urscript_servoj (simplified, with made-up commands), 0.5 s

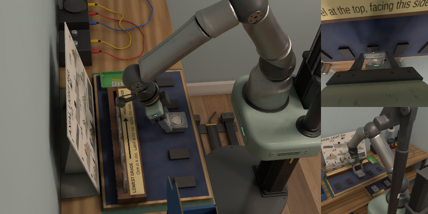R joints -30 29 -20 108 15 72 1, 412 115 885, -45 0 -89, 1 -100 0, 62. Torso joints 447. Camera 642 1015 2043, -15 -63 -76, -99 14 7
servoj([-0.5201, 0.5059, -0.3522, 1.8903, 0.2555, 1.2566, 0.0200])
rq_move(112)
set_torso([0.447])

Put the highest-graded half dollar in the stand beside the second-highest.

servoj([-0.5753, 0.2858, -0.4043, 2.0499, 0.1584, 0.9564, 0.0706])
rq_move(135)
